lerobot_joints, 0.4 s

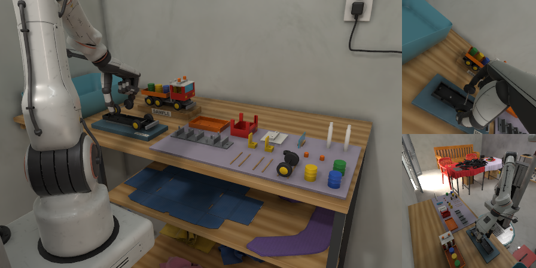R joints -42 5 113 -51 45 55, 529 331 95, 1 -1 -100, 100 4 1, 51, tips 22 17 177, 22 113 178, 9 64 89, -15 61 80, -31 60 72. Torso joints 375. Base. Camera -258 -545 465, 76 51 -40, 55 -84 -3
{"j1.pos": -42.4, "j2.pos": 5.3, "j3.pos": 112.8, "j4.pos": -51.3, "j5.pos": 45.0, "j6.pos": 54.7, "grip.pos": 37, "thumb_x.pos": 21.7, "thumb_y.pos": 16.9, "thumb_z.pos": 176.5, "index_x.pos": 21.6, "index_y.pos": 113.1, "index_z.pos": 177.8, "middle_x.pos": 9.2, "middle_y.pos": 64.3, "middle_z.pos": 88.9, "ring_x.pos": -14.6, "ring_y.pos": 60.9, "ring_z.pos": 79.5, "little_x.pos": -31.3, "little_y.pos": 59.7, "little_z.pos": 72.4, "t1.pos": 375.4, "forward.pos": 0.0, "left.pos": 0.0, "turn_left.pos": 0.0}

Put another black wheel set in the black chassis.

{"j1.pos": -43.0, "j2.pos": 8.7, "j3.pos": 113.8, "j4.pos": -54.3, "j5.pos": 40.7, "j6.pos": 61.8, "grip.pos": 26, "thumb_x.pos": 22.2, "thumb_y.pos": 27.1, "thumb_z.pos": 176.0, "index_x.pos": 22.4, "index_y.pos": 102.2, "index_z.pos": 176.8, "middle_x.pos": 9.2, "middle_y.pos": 64.3, "middle_z.pos": 88.8, "ring_x.pos": -15.0, "ring_y.pos": 61.4, "ring_z.pos": 79.1, "little_x.pos": -30.6, "little_y.pos": 59.6, "little_z.pos": 72.4, "t1.pos": 375.5, "forward.pos": 0.0, "left.pos": -0.2, "turn_left.pos": 0.0}
